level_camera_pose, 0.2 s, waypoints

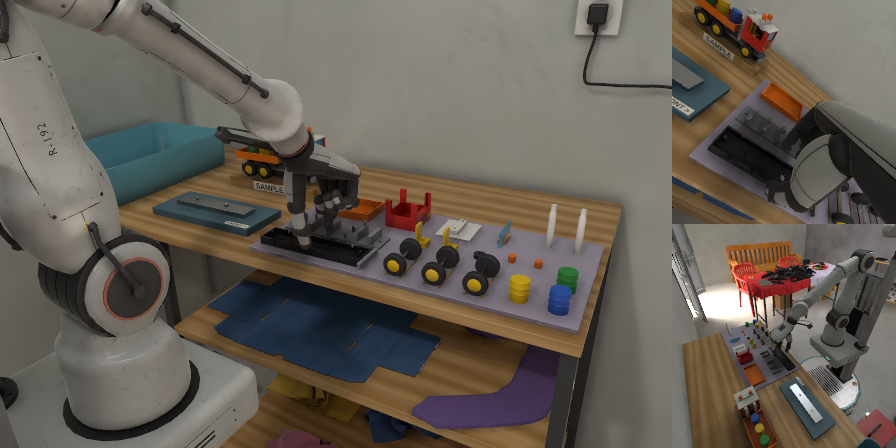R -48 412 921, 1 100 3, 51 -3 86, 37, tips 21 26 176, 22 106 178, 9 62 105, -14 57 94, -30 55 85. Base. Camera 465, -1 40 92, 100 3 0
R488603480501600503551497586037t500500500i500500500m500500500r500500500l500500500 B500500500

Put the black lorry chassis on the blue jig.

R488606479501600503551497586037t500500501m500500501r500500501
